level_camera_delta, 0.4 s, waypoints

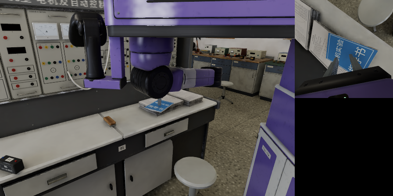R 91 483 1238, 4 88 47, -7 47 -88, 42. Camera 582, 0 35 94, 100 0 0

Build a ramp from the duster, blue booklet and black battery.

R492498423554500497500
